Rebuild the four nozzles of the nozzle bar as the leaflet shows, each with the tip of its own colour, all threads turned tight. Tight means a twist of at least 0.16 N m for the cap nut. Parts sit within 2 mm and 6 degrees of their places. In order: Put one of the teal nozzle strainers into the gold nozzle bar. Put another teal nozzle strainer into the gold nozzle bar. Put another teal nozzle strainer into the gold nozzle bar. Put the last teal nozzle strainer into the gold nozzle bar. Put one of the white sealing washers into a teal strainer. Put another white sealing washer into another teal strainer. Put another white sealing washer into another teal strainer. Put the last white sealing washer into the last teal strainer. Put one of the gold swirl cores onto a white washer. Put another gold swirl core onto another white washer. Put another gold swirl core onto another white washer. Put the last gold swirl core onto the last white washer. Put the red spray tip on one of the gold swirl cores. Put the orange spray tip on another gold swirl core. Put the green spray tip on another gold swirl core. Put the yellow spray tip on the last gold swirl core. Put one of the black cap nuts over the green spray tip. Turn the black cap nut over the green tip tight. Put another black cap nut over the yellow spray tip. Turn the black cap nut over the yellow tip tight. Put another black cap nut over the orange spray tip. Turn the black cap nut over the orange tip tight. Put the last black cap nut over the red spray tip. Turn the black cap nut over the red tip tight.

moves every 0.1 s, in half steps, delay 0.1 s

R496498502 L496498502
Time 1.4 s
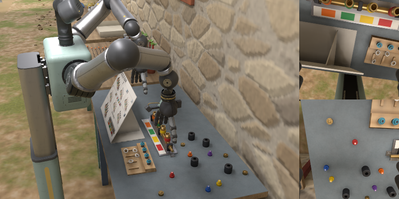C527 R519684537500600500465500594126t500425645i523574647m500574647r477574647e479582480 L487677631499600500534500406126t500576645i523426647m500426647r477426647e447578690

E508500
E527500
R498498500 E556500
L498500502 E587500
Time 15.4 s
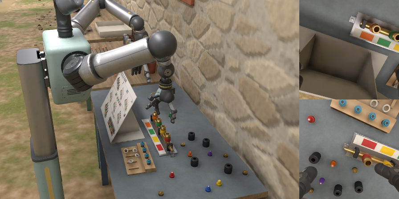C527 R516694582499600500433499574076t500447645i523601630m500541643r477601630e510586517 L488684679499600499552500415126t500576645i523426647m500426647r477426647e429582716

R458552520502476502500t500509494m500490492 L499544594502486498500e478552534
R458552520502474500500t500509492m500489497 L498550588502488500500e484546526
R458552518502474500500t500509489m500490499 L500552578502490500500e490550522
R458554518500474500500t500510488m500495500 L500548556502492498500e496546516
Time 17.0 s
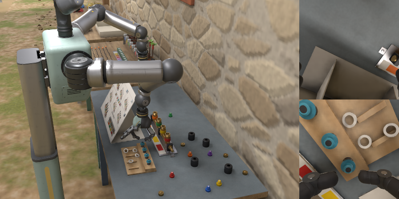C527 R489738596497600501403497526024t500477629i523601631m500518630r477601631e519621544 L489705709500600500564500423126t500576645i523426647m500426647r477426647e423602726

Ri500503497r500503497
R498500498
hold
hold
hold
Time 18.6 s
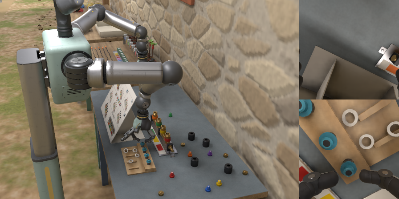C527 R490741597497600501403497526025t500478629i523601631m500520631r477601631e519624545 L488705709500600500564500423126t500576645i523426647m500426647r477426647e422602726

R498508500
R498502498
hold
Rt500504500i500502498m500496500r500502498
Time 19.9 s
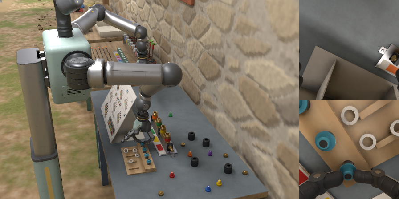C527 R490744598497600501403497526011t500483630i523600632m500512631r477600632e519626546 L488705709500600500564500423126t500576645i523426647m500426647r477426647e422602726

Rt500504497i500494505m500493495r500494505
Rt500505497i500493505m500492496r500493505
Ri500495503r500495503
Rt500505498i500496502r500496502
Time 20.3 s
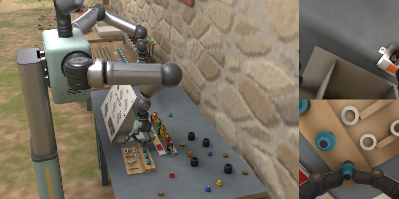C527 R490744598497600501403497526009t500484628i523592638m500511630r477592638e519626546 L488705709500600500564500423126t500576645i523426647m500426647r477426647e422602726

Ri500494503r500494503
R500494498t500505498i500493504r500493504
R500484496
R502470498i500493504r500493504
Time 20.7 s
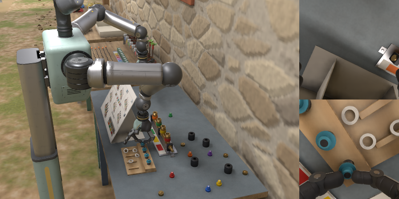C527 R490743598497600501403497526009t500484629i523585641m500510630r477585641e519625546 L488705709500600500564500423126t500576645i523426647m500426647r477426647e422602726

R506456500
R522450504
R546448512
R568448520t500505497i500498501r500498501e498454494
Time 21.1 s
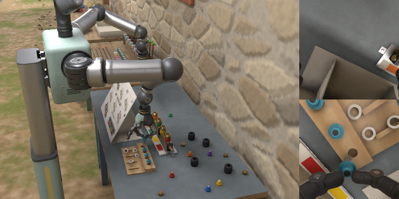C527 R494733599497600501403497525009t500484629i523580644m500510630r477580644e519619543 L488705709500600500564500423126t500576645i523426647m500426647r477426647e422602726

R584452524e496456502
R582458526
R572464530
R558470534
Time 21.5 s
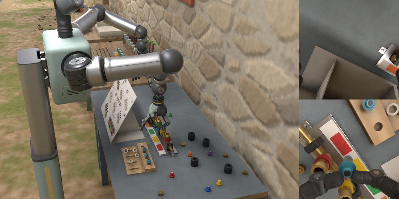C527 R511724605497600501403497525009t500484629i523579645m500510630r477579645e519610542 L488705709500600500564500423126t500576645i523426647m500426647r477426647e422602726

R544474540
R530478548
R514484554
R500490560
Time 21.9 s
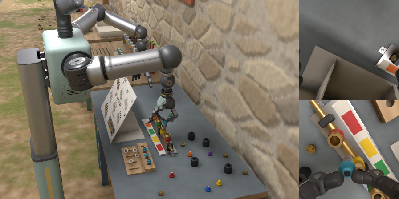C527 R520718615497600501403497525009t500484629i523579645m500510630r477579645e518608549 L488705709500600500564500423126t500576645i523426647m500426647r477426647e422602726

R488494566
R478496574e480506574
R470500582e472510586
R466506578e472518578
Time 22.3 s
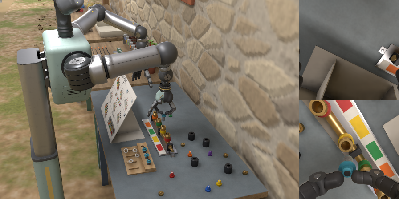C527 R517718631497600501403497525009t500484629i523579645m500510630r477579645e515609563 L488705709500600500564500423126t500576645i523426647m500426647r477426647e422602726

R472512562e474522564
R482512540
R492512518
R496508502
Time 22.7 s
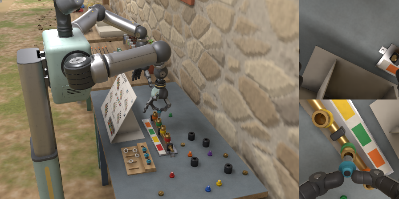C527 R512720643497600500403497525009t500484629i523579645m500510630r477579645e509612576 L488705709500600500564500423126t500576645i523426647m500426647r477426647e422602726

hold
hold
R498498498
hold
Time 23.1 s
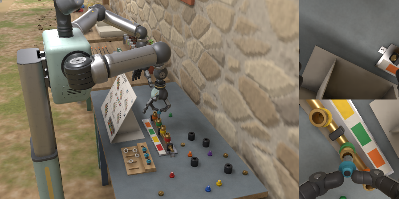C527 R512721643497600501403497525009t500484629i523579645m500510630r477579645e509613577 L488705709500600500564500423126t500576645i523426647m500426647r477426647e423602726

R498500498500500498500
R498504500498500496500
R498508500496500496500
R498512500496500496500
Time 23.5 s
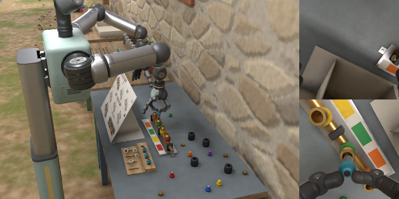C527 R512722644499600500403499525009t500484629i523579645m500510630r477579645e508614578 L488705709500600500564500423126t500576645i523426647m500426647r477426647e422602726

R498516500496500496500
R500518498
R500524496
R498530496
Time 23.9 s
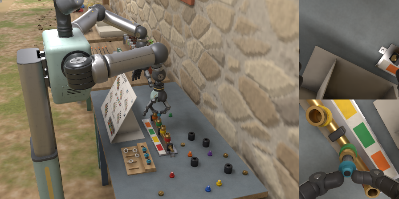C527 R512726644501600497403501525009t500484629i523579645m500510630r477579645e507616582 L488705709500600500564500423126t500576645i523426647m500426647r477426647e422602726

R498528498
R498518498
R498508498
hold
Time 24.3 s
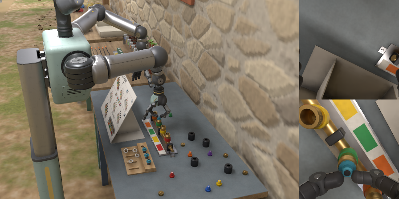C527 R512731644500600497403501525009t500484629i523579645m500510630r477579645e506620583 L488705709500600500564500423126t500576645i523426647m500426647r477426647e423602726

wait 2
Li500498499r500498499
Li500491496r500491496
Li500483491r500483491
Li500481489r500481489
Li500480487r500480487
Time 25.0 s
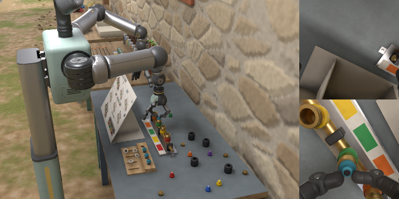C527 R512731644501600497403501525009t500484629i523579645m500510630r477579645e506620583 L488705709500600500564500423126t500576645i523419643m500426647r477419643e423602726

Li500485489r500485489
Li500492494r500492494
Li500496497r500496497
hold
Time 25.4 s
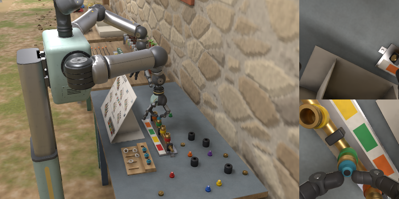C527 R512731644501600497403501525009t500484629i523579645m500510630r477579645e506620583 L488705709500600500564500423126t500576645i523399630m500426647r477399630e423602726

Rt500503499m500496499
Rt500500499m500499500
Rt500499500m500501500
hold
Rt500498500m500502500
Rt500498500m500502500
Rt500495500i500504498m500506500r500504498
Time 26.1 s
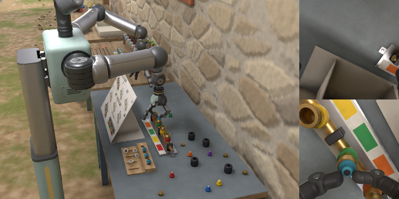C527 R512732644501600497403501525011t500483628i523579645m500512630r477579645e506620583 L488705709500600500564500423126t500576645i523397629m500426647r477397629e422602726

Rt500497500i500513492m500506500r500513492
Ri500514492r500514492
Ri500513492r500513492
Ri500512491r500512491
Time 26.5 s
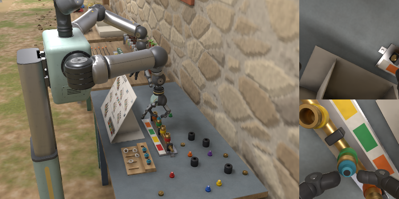C527 R512732644501600497403501525019t500480628i523590639m500517630r477590639e506620583 L488705709500600500564500423126t500576645i523397629m500426647r477397629e422602726

Ri500510492r500510492
Rt500500501 Lt500497500m500504500
Ri500505496r500505496 Lt500493500m500507500
Rm500501500 Lt500490500m500510500
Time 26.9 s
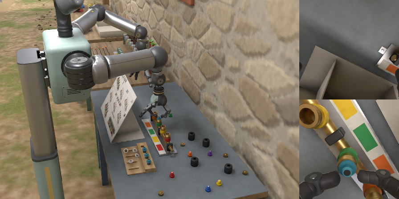C527 R512732644501600497403501525020t500480629i523601631m500518630r477601631e506620583 L488705709500600500564500423126t500574645i523397629m500428647r477397629e422602726

Lt500489500m500510500
Lt500490500m500511500
Lt500492500m500511500
Lt500494500m500511500
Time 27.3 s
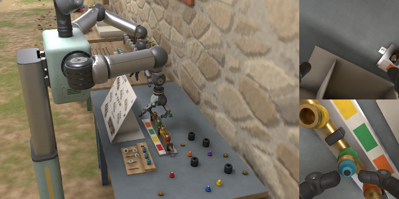C527 R512732644501600497403501525021t500480629i523603629m500519630r477603629e506620583 L488705709500600500564500423104t500562646i523397629m500441647r477397629e422602726

Lt500494500m500511500
Lt500494499m500511498
Lt500493499m500511494
Lt500492499m500511490
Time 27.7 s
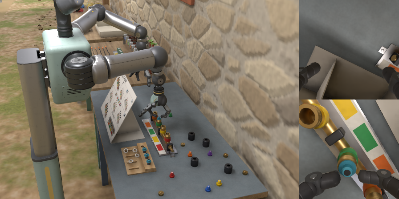C527 R512732644501600497403501525021t500480629i523603629m500519630r477603629e506620583 L488705709500600500564500423084t500555646i523397629m500454646r477397629e422602726

Lt500492500m500511487
Lt500491497m500511489
Lt500491494m500510493
Lt500490491m500510497
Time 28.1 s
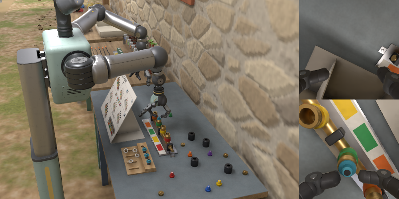C527 R512732644501600497403501525021t500480629i523603629m500519630r477603629e506620583 L488705709500600500564500423060t500547644i523397629m500469632r477397629e422602726

Lt500491488m500506499
Lt500490488m500505499
Lt500490492m500505500
Lt500492496m500504500
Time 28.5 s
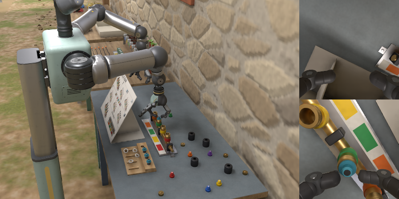C527 R512732644501600497403501525021t500480629i523603629m500519630r477603629e506620583 L488705709500600500564500423040t500534631i523397629m500476631r477397629e422602726

Lt500493499
Lt500494500
Lt500497501
Lt500496499i500501501m500504498r500501501
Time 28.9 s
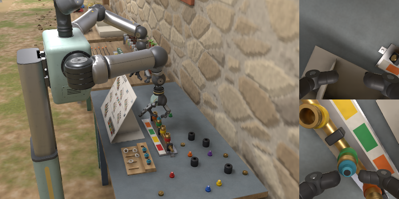C527 R512732644501600497403501525021t500480629i523603629m500519630r477603629e506620583 L488705709500600500564500423029t500526629i523397629m500480631r477397629e422602726

Lt500499500i500500499m500499500r500500499
Lt500497500m500499500
Lt500498499i500501500m500503499r500501500
R498492498 Lt500499500i500498498m500499500r500498498
R498484498 Lt500499500i500498498r500498498
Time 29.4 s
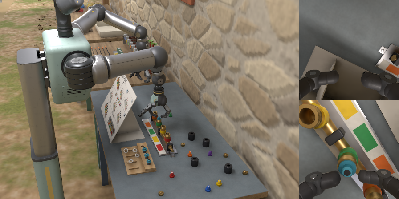C527 R512732644501600497403501525021t500480629i523603629m500519630r477603629e506620583 L488705709500600500564500423026t500524629i523401632m500480630r477401632e422602726

R502472488 L500494494i500498498m500498501r500498498
R504464474 L502488486i500498498r500498498
R510464452 L508482466t500499500
R518464428e530464436 L516482442i500495495r500495495
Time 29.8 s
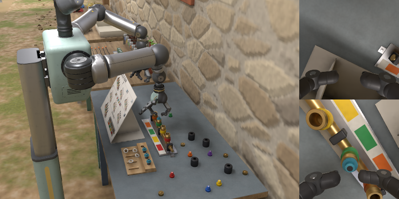C527 R513726642501600497403501525021t500480629i523603629m500519630r477603629e508616579 L489704708500600500564500423026t500523629i523403634m500480630r477403634e423601726

R523466408e532462420 L526486420502498500500
R525470400e531466410 L531492402
R525476398502500502500e525476410 L533494396
R525478398e519474408 L535496394500498500500
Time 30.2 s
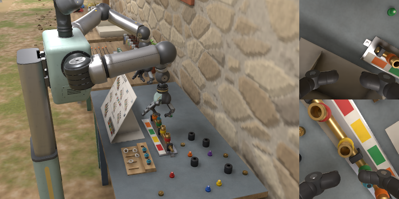C527 R517719624501600498403501525021t500480629i523603629m500519630r477603629e515609562 L494701692500600500564500424025t500522629i523402634m500480631r477402634e432599721

R525478398e513478408 L533498394
R525478398 L533498394500498500500
R525478398 L533498394500498500500
R525480398 L535498396500498500500
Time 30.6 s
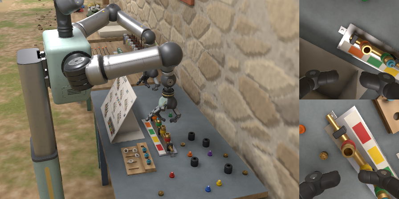C527 R523715602500600499403501525021t500480629i523603629m500519630r477603629e518603540 L501701669500600501565501424025t500522629i523402634m500480631r477402634e448599710

R525478398500500502500 L533500396500498500500
R525478398 L531500396500498500500e562504420
R523478400502500500500e479502404 L527502398500498500500e554504422
R523478400e475508404 L521506402500498500500e548510422
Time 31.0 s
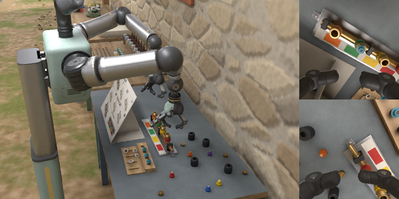C527 R529710580500600499403500525021t500480629i523603629m500519630r477603629e515600518 L509701646499600501567502425025t500522629i523402634m500480631r477402634e462599694

R525480400 L515512408500498500500
R525480402 L509514412
R523480404 L500518416500498500500
R523482406500500500500 L494522422
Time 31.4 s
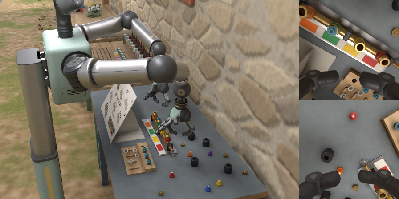C527 R535706557500600500403500525021t500480629i523603629m500519630r477603629e508601497 L513704625498600502568502426025t500522629i523402634m500480631r477402634e471602678

R518490418e468504450 L486526428500498498500
R514496434e478502470 L480530432
R510500458 L474534438
R504504478 L466540442500498500500
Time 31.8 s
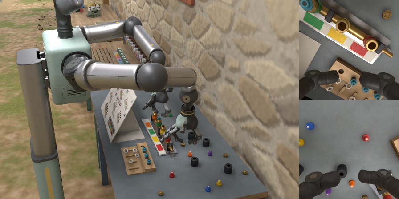C527 R540704539500600501403500525021t500480629i523603629m500519630r477603629e500602484 L511710608499600502569503427025t500522629i523402634m500480631r477402634e476607665

R500504494 L460546444
R498502500 L450556440
L446566440
L448570444500498500500
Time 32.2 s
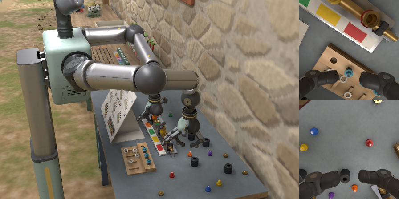C527 R540705536500600500403500525021t500480629i523603629m500519630r477603629e499603483 L502720595498600503569503428025t500522629i523402634m500480631r477402634e479615655

L458566454
L470560468
L484544484
L490528496
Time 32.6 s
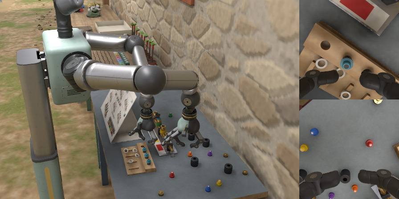C527 R540705535500600500403500525021t500480629i523603629m500519630r477603629e499603483 L494735584498600503570503429025t500522629i523402634m500480631r477402634e479627645

L496512500
Le498512502
L498498502
hold
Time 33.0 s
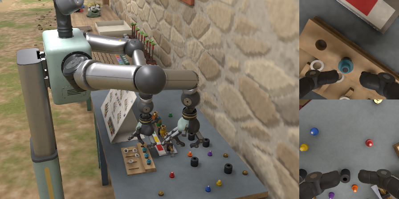C527 R540705536500600500403500525021t500480629i523603629m500519630r477603629e499603483 L493739584498600503570503429025t500522629i523402634m500480631r477402634e479630644

hold
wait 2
R496496504 L496498504
hold
L496500504
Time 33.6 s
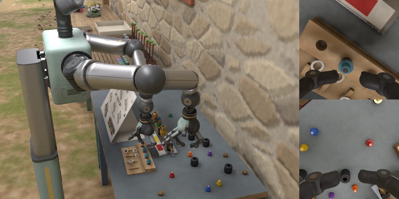C527 R540705536500600500403500525021t500480629i523603629m500519630r477603629e499603483 L493739584498600503570503429025t500522629i523402634m500480631r477402634e479630645

hold
R498498502
hold
L494504500
L490512500
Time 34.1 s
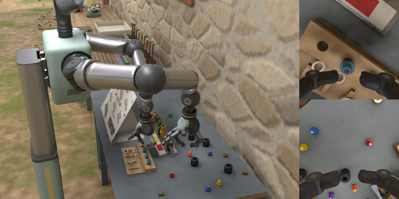C527 R540705536500600500403500525021t500480629i523603629m500519630r477603629e499603483 L493739584498600503570503429025t500522629i523402634m500480631r477402634e479630645

L490518502
L492518502e496526502
L496514502e496528502
L496510502e496522502
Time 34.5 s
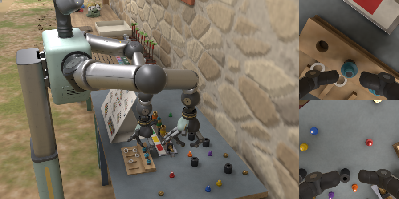C527 R540705536500600500403500525021t500480629i523603629m500519630r477603629e499603483 L491743584498600503570503429025t500522629i523402634m500480631r477402634e478634645

hold
hold
hold
Lt500497500m500503500
Lt500495500m500505500
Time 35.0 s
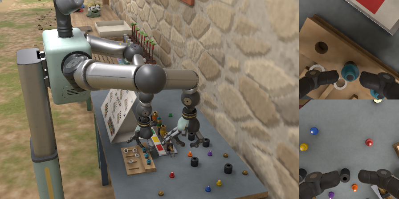C527 R540705536500600500403500525021t500480629i523603629m500519630r477603629e499603483 L491744584498600502570503429025t500522629i523402634m500480631r477402634e478637646

hold
Lt500496500m500505500
Lt500497500m500505500
Lt500497500m500505500
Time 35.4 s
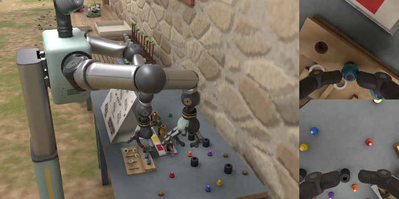C527 R540705536500600500403500525021t500480629i523603629m500519630r477603629e499603483 L491744584498600502570503429016t500518629i523402634m500484631r477402634e478637646

Lt500497500m500505500
Lt500501499m500501499
Lt500499498i500497497m500504497r500497497
Lt500497497i500500499m500507495r500500499
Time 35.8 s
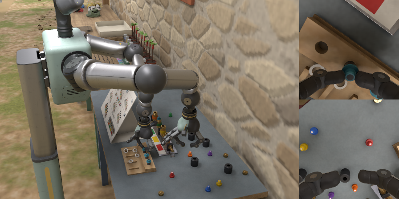C527 R540705536500600500403500525021t500480629i523603629m500519630r477603629e499603483 L491744584498600502570503429012t500517629i523402634m500487631r477402634e478636646

Li500503503r500503503
Lt500495498i500505503m500507497r500505503
Li500504503r500504503
Li500504503r500504503
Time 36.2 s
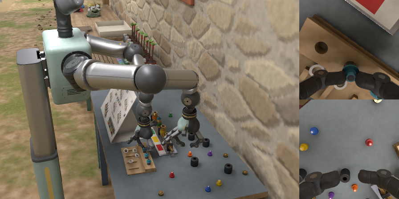C527 R540705536500600500403500525021t500480629i523603629m500519630r477603629e499603483 L491744584498600502570503429010t500516628i523408637m500489629r477408637e478636646

Lt500495498i500507504m500507497r500507504
L498494502i500504502r500504502
L498484502
L500472502t500495498i500504502m500508497r500504502
